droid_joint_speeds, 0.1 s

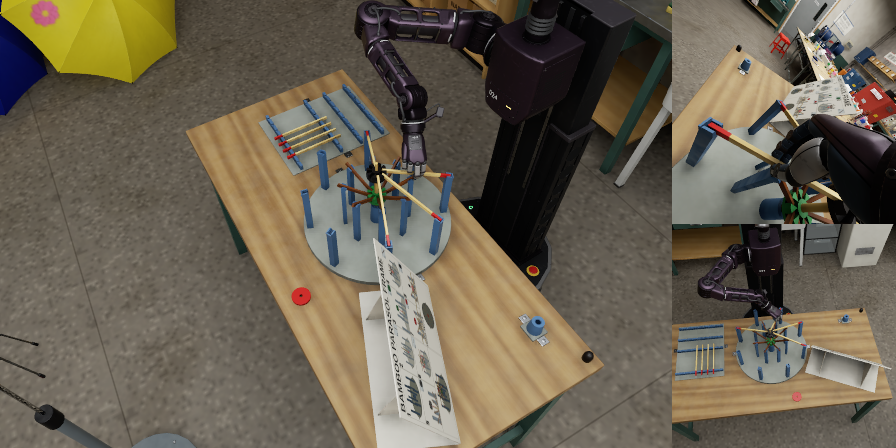R joints 102 38 -111 127 66 -42 38, 405 11 192, 2 0 -100, 46 89 1, 4, tips 12 29 105, 20 46 106, 5 47 106, -8 34 51, -18 34 46. Torso joints 662. Base. Camera 1045 763 1310, -26 -52 -81, -85 52 -6

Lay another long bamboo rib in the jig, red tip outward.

[0.00, 0.00, 0.00, 0.00, 0.00, 0.00, 0.00, 0.84, 0.000, -0.024, 0.000, 0.001, 0.013, 0.001, 0.000, 0.013, 0.002, 0.000, 0.000, 0.000, 0.000, 0.000, 0.000, 0.000, 0.000, 0.000, 0.00]
